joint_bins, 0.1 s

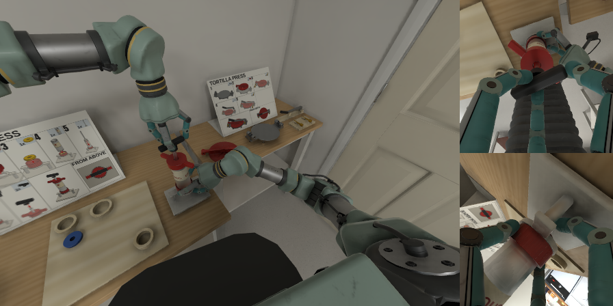R joints 40 33 -50 112 -137 68 33, 502 -11 53, 31 72 -61, -92 8 -38, 61, tips 0 -33 146, 31 18 147, -37 27 148. L joints 115 10 -103 82 -96 104 -28, 503 3 265, -1 0 -100, 44 -90 0, 37, tips 0 49 145, 16 -5 147, -13 -5 147. Torso joints 344. Base. Camera 103 -29 574, 68 -25 -69, -35 -94 0

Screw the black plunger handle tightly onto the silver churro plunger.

128 128 128 128 128 128 128 82 128 128 128 128 128 128 128 128 128 128 128 127 128 129 127 95 40 128 128 128 128 128 128 128 128 128 128 128 128 128
